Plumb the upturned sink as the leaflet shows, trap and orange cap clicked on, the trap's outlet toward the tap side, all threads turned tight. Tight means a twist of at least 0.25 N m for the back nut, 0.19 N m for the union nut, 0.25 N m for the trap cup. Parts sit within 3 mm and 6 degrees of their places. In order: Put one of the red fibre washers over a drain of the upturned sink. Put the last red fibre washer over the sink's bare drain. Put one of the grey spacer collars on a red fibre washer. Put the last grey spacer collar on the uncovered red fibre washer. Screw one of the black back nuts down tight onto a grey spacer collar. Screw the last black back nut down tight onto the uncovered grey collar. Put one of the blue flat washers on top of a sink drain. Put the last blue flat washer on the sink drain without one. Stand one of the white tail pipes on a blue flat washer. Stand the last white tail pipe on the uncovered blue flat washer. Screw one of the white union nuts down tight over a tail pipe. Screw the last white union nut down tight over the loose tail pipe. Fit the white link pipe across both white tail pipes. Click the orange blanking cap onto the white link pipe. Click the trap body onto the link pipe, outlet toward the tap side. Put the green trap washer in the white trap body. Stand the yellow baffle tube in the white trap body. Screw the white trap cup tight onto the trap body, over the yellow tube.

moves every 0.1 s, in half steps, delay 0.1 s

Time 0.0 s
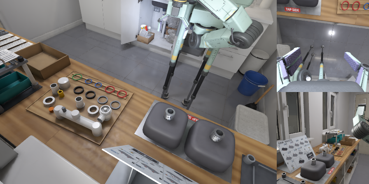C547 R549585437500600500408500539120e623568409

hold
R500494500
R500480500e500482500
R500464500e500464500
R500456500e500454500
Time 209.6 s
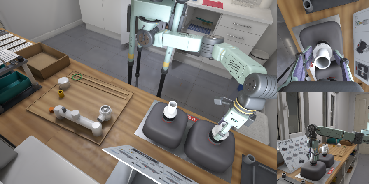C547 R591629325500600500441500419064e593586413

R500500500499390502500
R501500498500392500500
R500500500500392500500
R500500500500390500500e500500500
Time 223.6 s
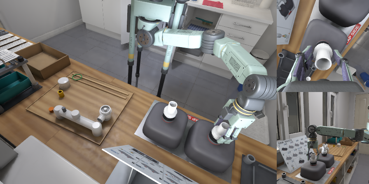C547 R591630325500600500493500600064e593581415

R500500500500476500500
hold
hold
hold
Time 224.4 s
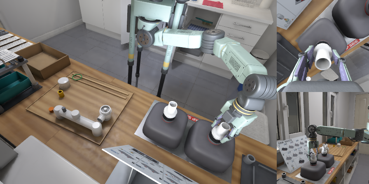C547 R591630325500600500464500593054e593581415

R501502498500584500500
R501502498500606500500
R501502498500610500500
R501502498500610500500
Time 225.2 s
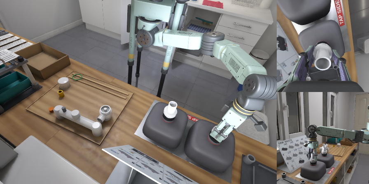C547 R591630325500600500581500558054e593583414

R500502497500612500500
R500502497500612500500
R498502499500610500500
R498502499500610500500
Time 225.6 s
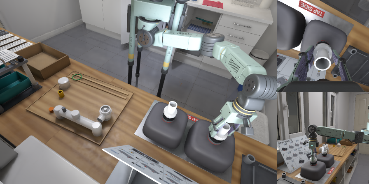C547 R591630325500600500596500471054e594585414

R498502499500614500500
R498502499500610500500
R498502499500608500500
R498502499500608500500
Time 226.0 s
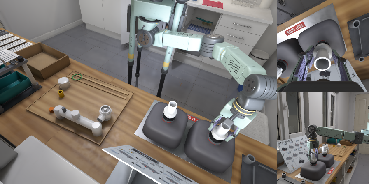C547 R591630325500600500545500411054e594586414

R498502499500612500500
R498502499500610500500
R498502499500610500500
R498502499500610500500
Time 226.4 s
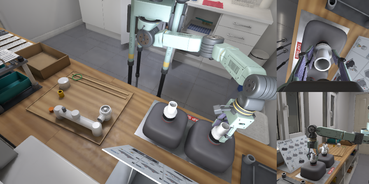C547 R591630325500600500475500403054e594587414

R498502499500604500500
R500502500500566500500
R500502500500528500500
hold
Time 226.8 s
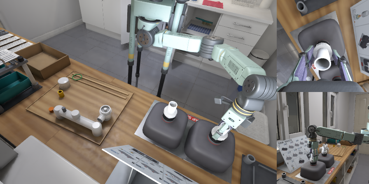C547 R591630325500600500421500438053e594588413

hold
R503502497498504499513
hold
hold
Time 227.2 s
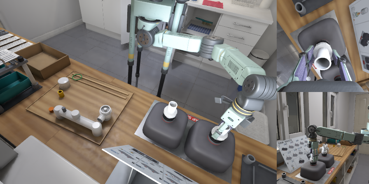C547 R591630326500600501420500440053e594588413

R501500498
hold
hold
hold
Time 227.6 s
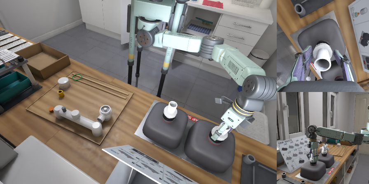C547 R591630325500600500419500442066e594588413

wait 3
R500488500
R500472500
R500452500
R500438500
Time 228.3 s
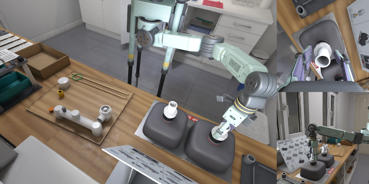C547 R591625325500600500419500442066e593585413

R497432500
R490432502500498500500
R466432506500494500500
R436434511500490500483
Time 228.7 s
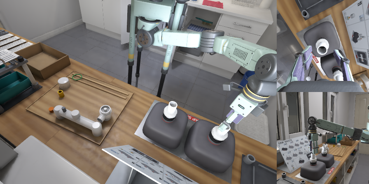C547 R590612325500600500420500440066e590579412

R403450515500490500500
R385468518500488500500
R377488519502488501500
R373496520502488501500
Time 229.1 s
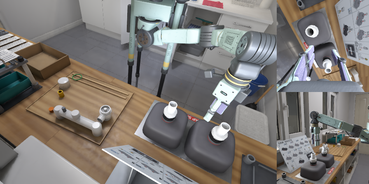C547 R566602329500600499425500433049e587573411

R371504522502488501500
R375510520502488501500
R375514520500488503500
R377518521500490503500
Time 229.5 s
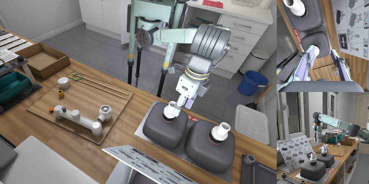C547 R538604334500600500432500427049e582572407

R377520521500490500500
R377522519500488500500
R377524519500488503500
R377526521500488503500
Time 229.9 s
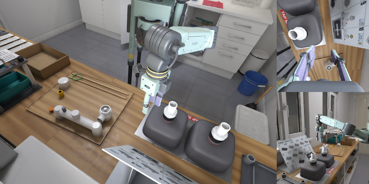C547 R512609338500600500438500421049e573571400

R380528521500488500500
R378530520500488500500
R378534520500490503500
R380536521500490503500
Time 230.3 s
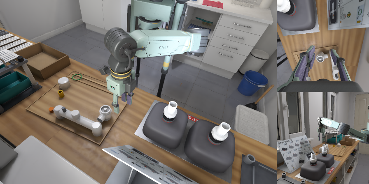C547 R489614342501600500445500417049e563571394

R384538519499488502500
R381540520499488502500
R384542519499488502500
R387544519500490500500
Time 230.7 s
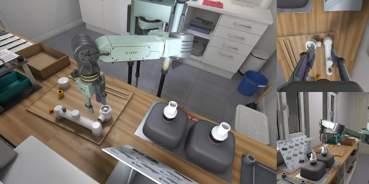C547 R463623346500600500452500412049e546573386

R399542517500490500500
R413538516499492502500
R441526510499494502500
R464516506500496503500
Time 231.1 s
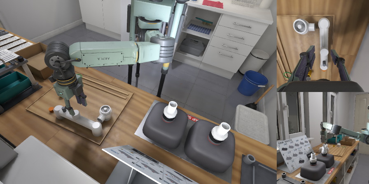C547 R442632350501600500458500409049e526577382

R486506501
hold
R500500500
hold
hold
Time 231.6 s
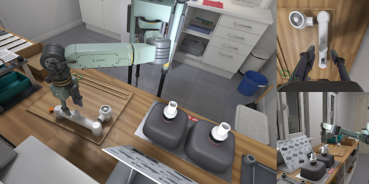C547 R440632350500600500459500409049e525578381

R501508498
R501520498
R501540498
R500556500
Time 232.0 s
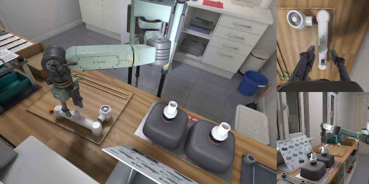C547 R440635350499600500459500409049e525579381

R500560500
R500556500
R501544498
R500530500
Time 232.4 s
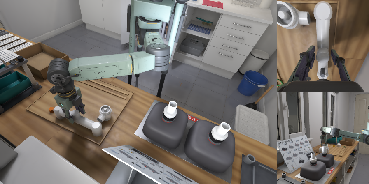C547 R440648350500600500459500409049e525585379

R500522500
R500518500
R500510500
hold
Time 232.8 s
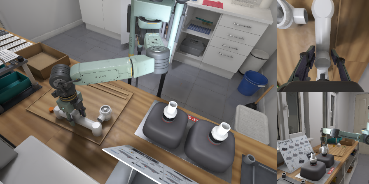C547 R440652350500600500459500409049e526587379

hold
R500498500500500500476
hold
R500500500
hold
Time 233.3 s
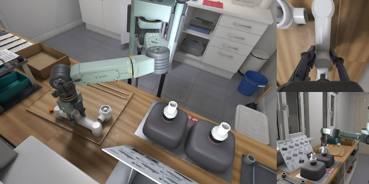C547 R440652350500600500459500409042e526587379

hold
hold
hold
hold
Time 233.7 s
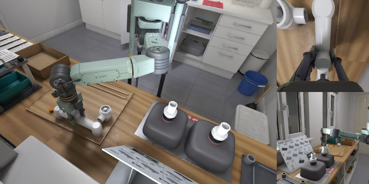C547 R440652350500600500459500409036e526587379

hold
hold
hold
hold
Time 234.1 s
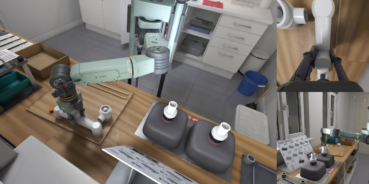C547 R440652350500600500459500409036e526587379

R501488498
R503472497
R512446489
R527428478498502499500
R553416469
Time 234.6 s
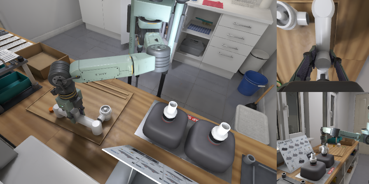C547 R441646349500600500459500409036e526584380

R577420465500502500500
R595424468
R607432473
R609440480501502498500
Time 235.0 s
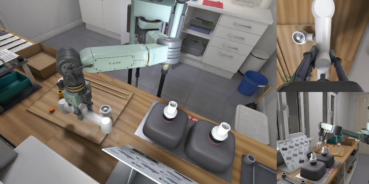C547 R456629342499600499458499409036e537576383

R614444484
R614448489501502498500
R617452492
R619454493
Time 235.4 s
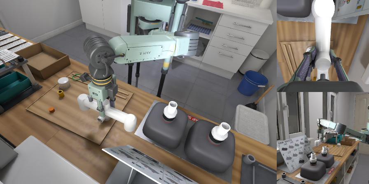C547 R480617339500600500457500410036e554571389

R619456496501502498500
R622460499
R622464499
R622466499500502500500
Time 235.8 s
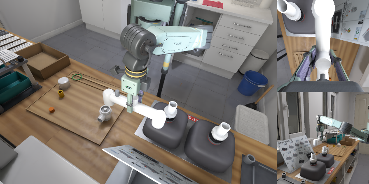C547 R506607338500600500456500410036e569569398

R623470500
R628476501
R625482501
R626490500501502498500
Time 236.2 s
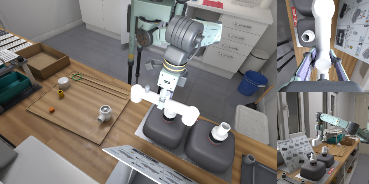C547 R533601338499600500455499411036e582569409

R623496500
R612506498
R589514497
R562516495500502497500
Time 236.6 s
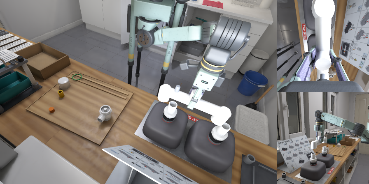C547 R561601338499600500454500411036e591572418

R538512495
R515506497
R506502500
R500500500
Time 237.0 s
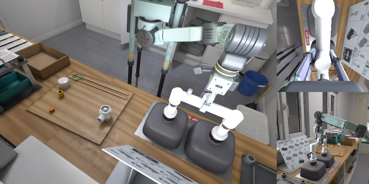C547 R568603337500600500453500412036e592573419

hold
hold
R497510500
R499522502
R500526500
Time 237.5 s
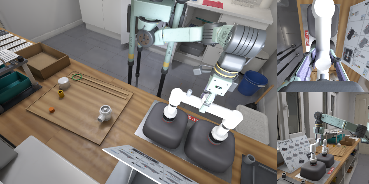C547 R568604337500600500453500412036e593573419

R500522500499498502500
R500518500
R500518500500500500500
R500516500
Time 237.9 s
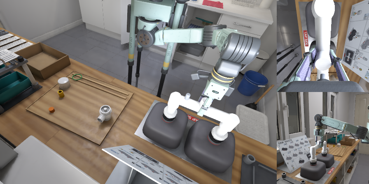C547 R568609337500600500454500411036e594576419

R500520500
R500524500
R500526500
R500524500
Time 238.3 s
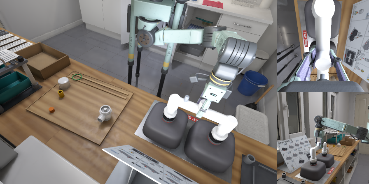C547 R568612337500600500453500412036e595577420

R500520500
R501514498
hold
hold
R500506500
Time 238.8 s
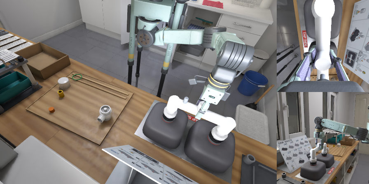C547 R568614337500600500453500412036e595578420

R500502500500500500511
hold
hold
hold
hold
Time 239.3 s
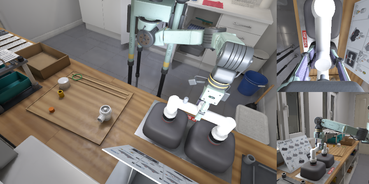C547 R568615337500600500453500412047e596578420

hold
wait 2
R500486500
R500472500
R500454500
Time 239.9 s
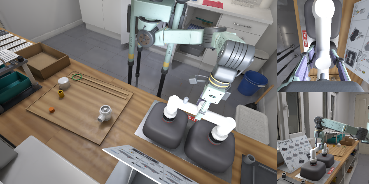C547 R568613337500600500453500412047e595578420

R500440500
R500432500500498500500
R493434502
R472434505500494500500
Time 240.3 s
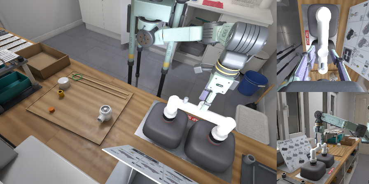C547 R568598338500600500454500411047e591570418

R444436510500490500489
R413454516500486500500
R389476519500486500500
R380500521500486500500
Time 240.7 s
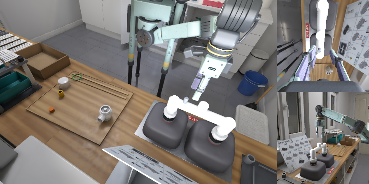C547 R554588340500600500461500408038e587565417

R383516521500484500500
R381532523502484501500e474490478
R381540520502484501500
R387546519500486503500
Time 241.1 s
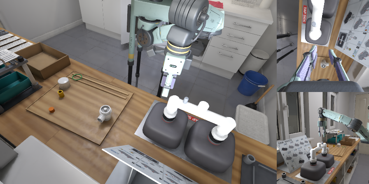C547 R528593345501600500472500404036e581562412

R385552521500486503500
R388554521499484502500
R387556519500484500500e456526450
R389554519502486501500e452534446
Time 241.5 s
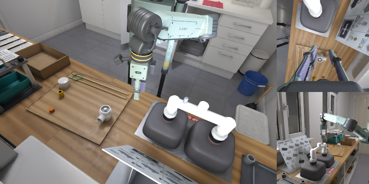C547 R501605350501600500484500401036e571564402

R389556519500486503500
R387556519499484502500
R385554521499484502500
R387554519499484502500e425534452
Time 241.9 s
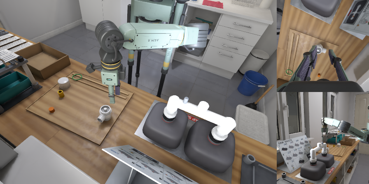C547 R480615353501600500494500400036e561567395

R389554519499486502500e422544452
R389554519500486500500e415532462
R388550521500484500500e411520472
R385550521499484502500
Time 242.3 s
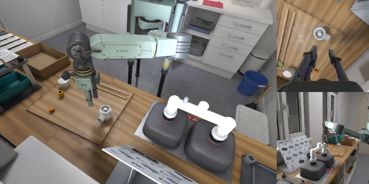C547 R456627357501600500505500400036e544573385

R387550519499486502500
R385550521500486503500
R387550519499484502500
R384548519499484502500
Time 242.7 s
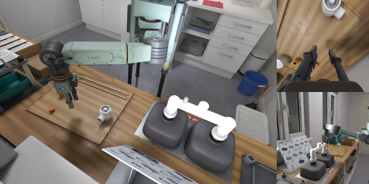C547 R432637362501600501517501401036e522578381

R389544519499486502500
R401540518499488502500
R417534514499490502500
R441524508499492502500
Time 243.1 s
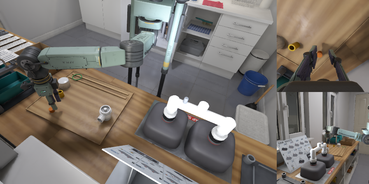C547 R409647366501600501527500404036e499584383

R466512503497494503500
R484504500
hold
hold
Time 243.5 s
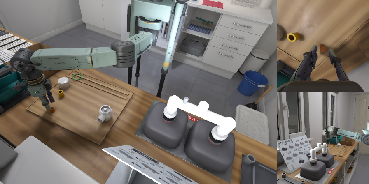C547 R402649367500600500530500405036e491587385

hold
hold
hold
R500510500500478500500
R500522500500458500500
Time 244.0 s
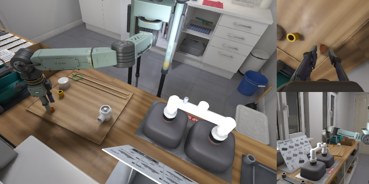C547 R402650367500600499531500405036e491587385

R500536500500466500500
R500540500
R500534500
R500524500500500500476
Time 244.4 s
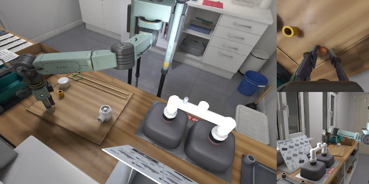C547 R402656367500600499549500413036e491589385

R500512500
hold
hold
hold
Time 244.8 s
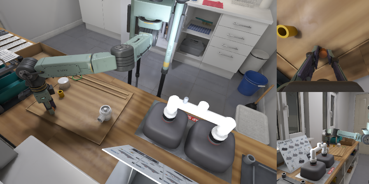C547 R402659367500600500549500413023e491591385

hold
hold
hold
hold
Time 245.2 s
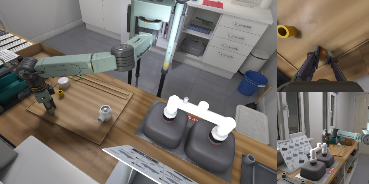C547 R402659367500600499549500413022e491591385

hold
R500488500
R504472498500498500500
R517448496500496500500
